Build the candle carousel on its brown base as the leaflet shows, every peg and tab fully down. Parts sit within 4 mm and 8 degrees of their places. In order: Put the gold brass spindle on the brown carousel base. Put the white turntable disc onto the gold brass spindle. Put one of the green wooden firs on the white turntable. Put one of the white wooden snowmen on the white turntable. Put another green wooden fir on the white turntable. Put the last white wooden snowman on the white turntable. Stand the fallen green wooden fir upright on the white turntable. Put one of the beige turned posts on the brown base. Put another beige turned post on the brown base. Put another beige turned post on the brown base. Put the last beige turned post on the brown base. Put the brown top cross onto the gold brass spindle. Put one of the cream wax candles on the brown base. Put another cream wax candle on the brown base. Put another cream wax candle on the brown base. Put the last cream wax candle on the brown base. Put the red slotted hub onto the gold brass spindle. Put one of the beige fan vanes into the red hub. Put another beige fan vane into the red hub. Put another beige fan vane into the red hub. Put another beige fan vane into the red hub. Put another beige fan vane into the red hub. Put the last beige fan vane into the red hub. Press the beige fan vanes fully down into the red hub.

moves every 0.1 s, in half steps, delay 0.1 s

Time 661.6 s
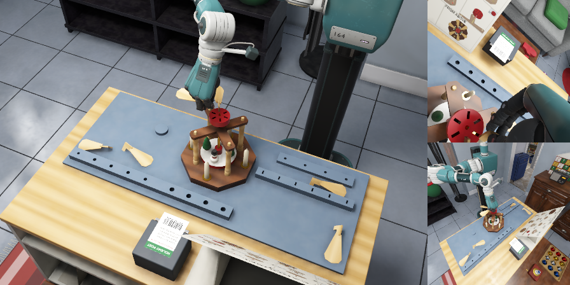C551 R503720466509595529459531414000t515540625i524554626m507555625r490542556l478542551e490667553

hold
R504498502500500500500
hold
R501500502497504500500t503521492i497490496m499491496r500501500
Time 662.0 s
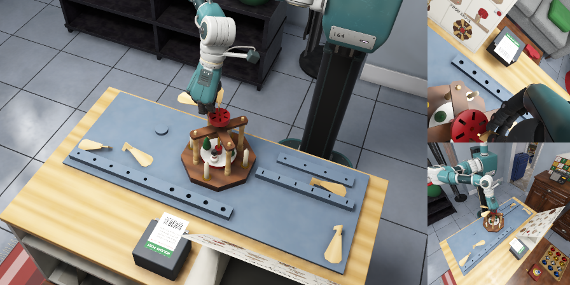C551 R504722466510595530460531414000t515540625i524554626m507555625r490542556l478542551e489667553

R498506501490512495500t504522491i497489496m499490495
R497508503490514495500
R497506503495508497500i498488495
R501504502
